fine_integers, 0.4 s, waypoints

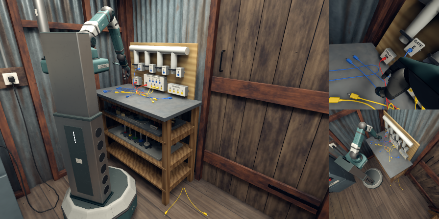R 632 56 994, -1 11 -99, 100 -8 -2, 15, tips 15 26 124, 15 69 126, 6 43 74. Base. Camera -915 -795 1325, 90 26 -35, 29 -96 1
63197,5583,99356,-22478,-20714,-1017,1541,1482,2552,12429,1501,6891,12557,623,4295,7367,0,0,0

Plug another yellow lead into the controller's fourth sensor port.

60408,7698,90489,-20553,-24126,251,1579,1501,2560,12431,1483,6921,12566,613,4320,7371,22,0,-5
